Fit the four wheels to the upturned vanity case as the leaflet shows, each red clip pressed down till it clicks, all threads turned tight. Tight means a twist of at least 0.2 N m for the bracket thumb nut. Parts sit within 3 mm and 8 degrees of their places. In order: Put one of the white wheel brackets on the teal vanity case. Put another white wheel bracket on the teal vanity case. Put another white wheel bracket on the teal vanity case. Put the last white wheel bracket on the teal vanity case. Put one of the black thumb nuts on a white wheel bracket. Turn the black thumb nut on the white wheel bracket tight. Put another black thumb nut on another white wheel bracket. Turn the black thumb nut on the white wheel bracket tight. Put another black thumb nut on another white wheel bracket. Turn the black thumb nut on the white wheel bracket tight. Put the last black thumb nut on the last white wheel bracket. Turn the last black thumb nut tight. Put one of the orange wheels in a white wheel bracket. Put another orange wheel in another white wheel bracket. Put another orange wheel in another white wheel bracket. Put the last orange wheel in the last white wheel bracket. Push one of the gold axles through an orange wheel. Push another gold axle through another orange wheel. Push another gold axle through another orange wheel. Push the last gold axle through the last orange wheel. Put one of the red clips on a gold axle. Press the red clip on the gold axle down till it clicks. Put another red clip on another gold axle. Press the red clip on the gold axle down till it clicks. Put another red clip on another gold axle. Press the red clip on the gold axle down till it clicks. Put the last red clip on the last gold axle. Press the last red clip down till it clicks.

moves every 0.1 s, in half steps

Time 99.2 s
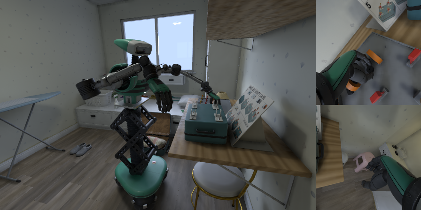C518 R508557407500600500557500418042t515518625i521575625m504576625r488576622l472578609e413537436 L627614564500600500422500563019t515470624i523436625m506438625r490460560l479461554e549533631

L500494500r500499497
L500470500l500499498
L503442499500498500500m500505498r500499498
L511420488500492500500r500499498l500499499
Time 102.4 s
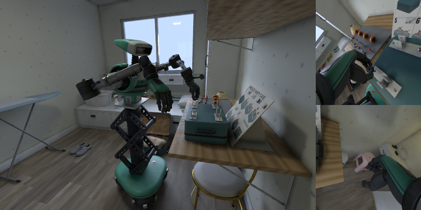C518 R508557407500600500557500418042t515518625i521575625m504576625r488576622l472578609e413537436 L569576510501600499434500425018t514470624i524436625m507438626r490457556l478458551e542511575

hold
hold
L498502499501500498500
L497506496500500496500t502490498i499505498m499505498
L498508495501500494500e502516492
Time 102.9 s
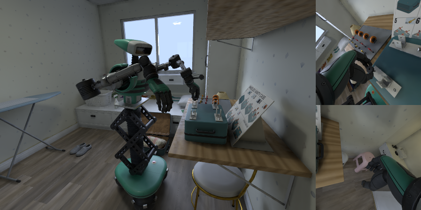C518 R508557407500600500557500418042t515518625i521575625m504576625r488576622l472578609e413537436 L569576510502600499434501425018t514470624i524437625m507438626r490457556l478458551e541512574

L499510497t502489497e505520496
L500510500e506518501
L500510504t502491498e505510503
L500506504t501492498m500504498
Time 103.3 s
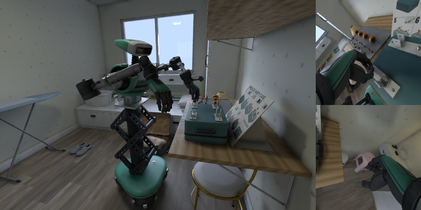C518 R508557407500600500557500418042t515518625i521575625m504576625r488576622l472578609e413537436 L569579510504600500434502425018t515470624i524436625m506438625r490457556l478458551e542515574

L501508503
L500510500
L500498500t501490497
hold
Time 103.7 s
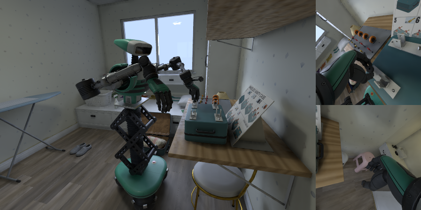C518 R507557407500600500557500418042t515518625i521575625m504576625r488576622l472578609e413537436 L569579510504600500434502425018t516470624i524436625m506439625r490457556l478458551e542515574

hold
hold
hold
R500498500
Lt500492498m500503499
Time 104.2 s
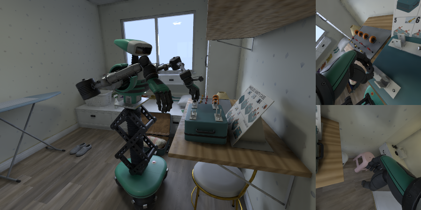C518 R508557407500600500557500418042t515518625i521575625m504576625r488576622l472578609e413537436 L569579510504600500434502425018t516470624i524436625m506439625r490457556l478458551e542515574

L503500499
L502502501
L501502503
L498500504
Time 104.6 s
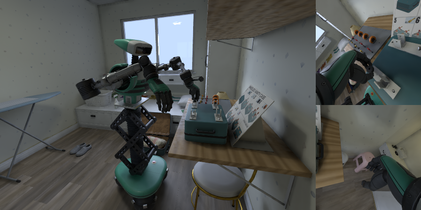C518 R508557407500600500557500418042t515518625i521575625m504576625r488576622l472578609e413537436 L569579510504600500434502425018t515470624i524436625m506439625r490457556l478458551e543515574

Lt501491498
L497500501t501492498
hold
L496500498
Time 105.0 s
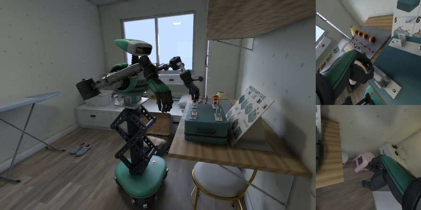C518 R508557407500600500557500418042t515518625i521575625m504576625r488576622l472578609e413537436 L569579510504600500434502425018t515470624i524436625m506439625r490457556l478458551e543515575

L497500496
L502500496
hold
L503500499
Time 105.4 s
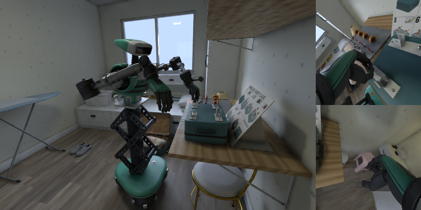C518 R508557407500600500557500418042t515518625i521575625m504576625r488576622l472578609e413537436 L569579510504600500434502425018t515470624i524436625m506439625r490457556l478458551e542515574

L504500502
hold
hold
L499500502t501490498
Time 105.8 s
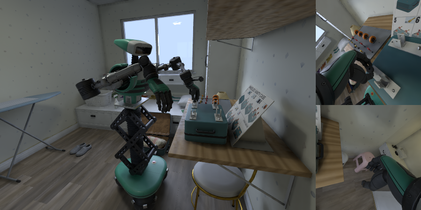C518 R507557407500600500557500418042t515518625i521575625m504576625r488576622l472578609e413537436 L569579510504600500434502425018t515470624i524436625m506439625r490457556l478458551e542515574

hold
hold
hold
L500500500
hold
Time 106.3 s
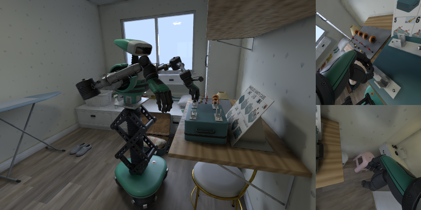C518 R508557407500600500557500418042t515518625i521575625m504576625r488576622l472578609e413537436 L569579510504600500434502425018t515470624i524436625m506439625r490457556l478458551e543515574

hold
L500502500
hold
hold
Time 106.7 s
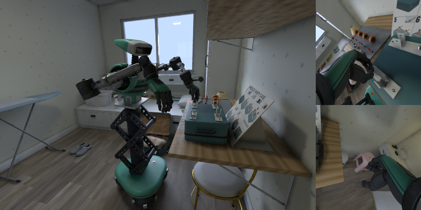C518 R508557407500600500557500418042t515518625i521575625m504576625r488576622l472578609e413537436 L569579510504600500434502425018t515470624i524436625m506439625r490457556l478458551e543516574

hold
L500498500
hold
hold
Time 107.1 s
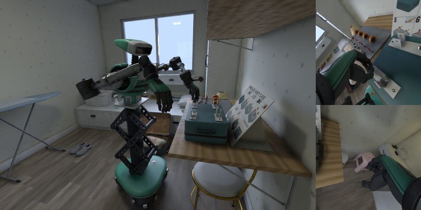C518 R508557407500600500557500418042t515518625i521575625m504576625r488576622l472578609e413537436 L569579510504600500434502425018t515470624i524436625m506439625r490457556l478458551e543516574

L500504500
L500510500
L500510500
hold
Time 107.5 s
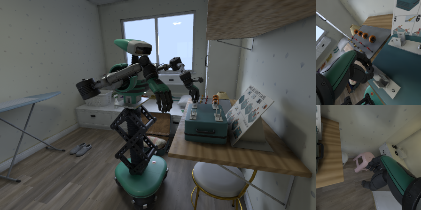C518 R508557407500600500557500418042t515518625i521575625m504576625r488576622l472578609e413537436 L569581510504600500434502425018t515470624i524436625m506439625r490457556l478458551e543516574

hold
hold
Lt501494498i499503499m500502499
Lt500499500i500501500m500501500
Lt500501500i500499500m500499500
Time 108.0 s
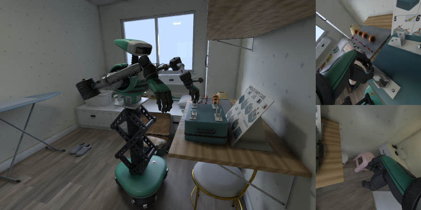C518 R508557407500600500557500418042t515518625i521575625m504576625r488576622l472578609e413537436 L569581510504600500434502425019t515471624i524436625m506438625r490457556l478458551e543516574

Lt500502500i500498500m500498500
Lt500502500i500498500m500498500
Lt500502500i500497500m500497500
Lt501505500i500495500m500493500r500501502l500501501
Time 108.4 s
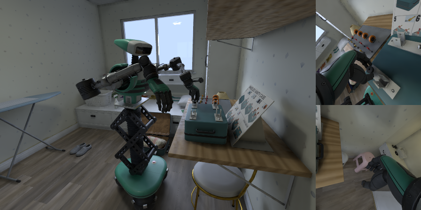C518 R508557407500600500557500418042t515518625i521575625m504576625r488576622l472578609e413537436 L569581510504600500434502425023t514473624i524434625m506436625r490457556l478458551e543516574

Li500497500r500502506l501502505
Li500498500r500501504l501501504
Lt500501500r501503504l501502504
Lt500504500i500495500m500496500r501502504l501502503
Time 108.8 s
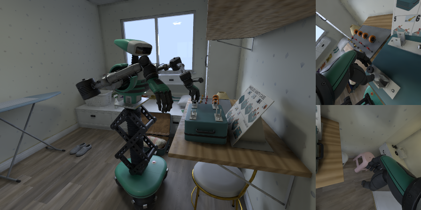C518 R508557407500600500557500418042t515518625i521575625m504576625r488576622l472578609e413537436 L569581510504600500434502425033t515477624i524430625m506429625r490458560l478460555e543516574

L502500501m500495500
L504500505t500504500r500500502l500500502
L505500507t500502500r499500502
L505498507l500500501
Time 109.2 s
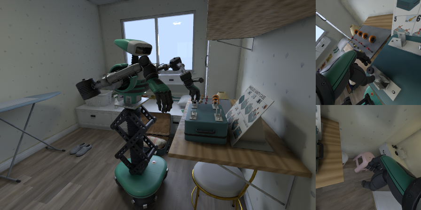C518 R508557407500600500557500418042t515518625i521575625m504576625r488576622l472578609e413537436 L570581511504600500434502425042t515481624i524425625m506425625r490461565l479461558e543516575

L510494508499500502500r500499501l500500501
L508492514501500503500r500499501
L502494522501500503500
L501498528501500503500
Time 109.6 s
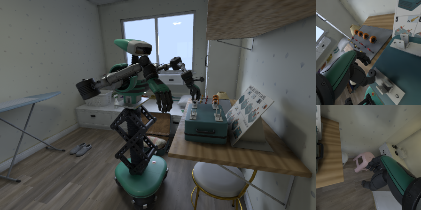C518 R508557407500600500557500418042t515518625i521575625m504576625r488576622l472578609e413537436 L571580513502600500434501425045t515485625i524425625m506424625r490460566l478461559e544516578

L506500531500500504500t500496500
L513500530
L527500526t500490499
L536500513t502488499e502498505
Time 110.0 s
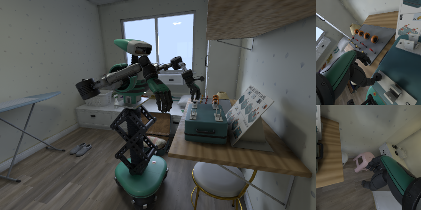C518 R507557407500600500557500418042t515518625i521575625m504576625r488576622l472578609e413537436 L573580519500600500433500426048t510488624i524425625m506424625r490460566l478461559e546515583

L537500491500498500500t505488499e494500485
L526502473t507493500
L505502466t503501500
L489500469t500504501
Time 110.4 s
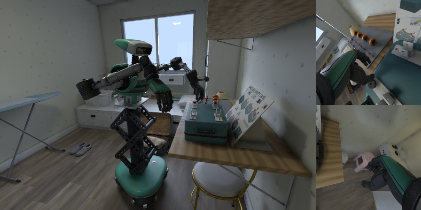C518 R508557407500600500557500418042t515518625i521575625m504576625r488576622l472578609e413537436 L578580515500600500434500425037t516476624i524425625m506424625r490460566l478461559e545516579

L479498480t499505500
L474498490t498508501
L470500500t496509501
L472500510t494509501
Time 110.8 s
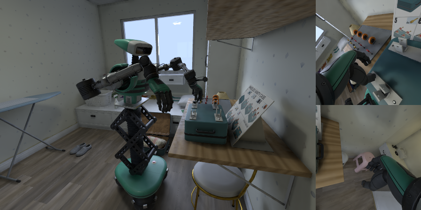C518 R508557407500600500557500418042t515518625i521575625m504576625r488576622l472578609e413537436 L574580512500600500434500425040t521480624i524425625m506424625r490460566l478461559e544517576

L478500520t491507500
L488498526t491501499
L500498530t494497499
L514498528t498496500
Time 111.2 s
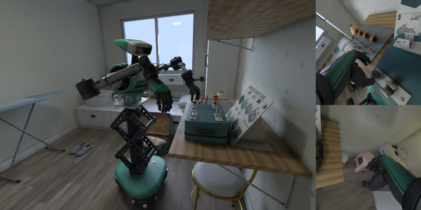C518 R507557407500600500557500418042t515518625i521575625m504576625r488576622l472578609e413537436 L571580516500600500434500425048t511488624i524425625m506424625r490460566l478461559e545515581

L527500522t500494500
L532502508t503494500
L533502490t505493500e496498486
L524502477t508494500
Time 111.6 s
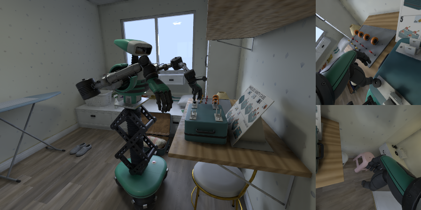C518 R507556407500600500557500418042t515518625i521575625m504576625r488576622l472578609e413537436 L576580519500600500434500425043t507483624i524425625m506424625r490460566l478461559e546515582

L508500465t510498501
L490502465t507501501
L478500474t504504501
L472498489t501505501
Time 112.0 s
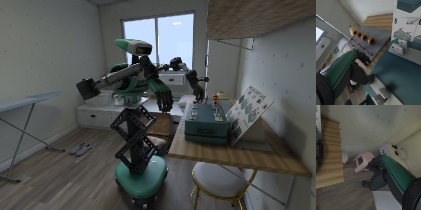C518 R508557407500600500557500418042t515518625i521575625m504576625r488576622l472578609e413537436 L577580513500600500434500425037t518477624i524425625m506424625r490460566l478461559e544517576

L472498501t498506501
L475498512t495506500
L482498520t494503500
L490500526t492500499
